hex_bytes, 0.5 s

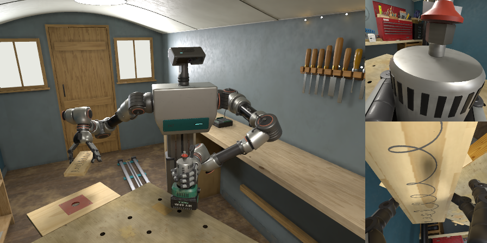R -507 550 1121, 3 90 -44, 100 0 7, 83, tips 0 -54 145, 23 78 145, 0 47 146, -23 86 142. L -14 506 844, -36 6 -93, -93 -1 36, 5, tips 0 18 142, 23 -5 144, 0 -4 143, -23 -5 144. Base. Camera 720, -1 30 95, 100 2 0

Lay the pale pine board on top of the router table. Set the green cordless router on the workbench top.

8008008008008008007488008008008008008008008008008008008007FA8077F98037ED813FFF800800800800800800800800800800800800818801702
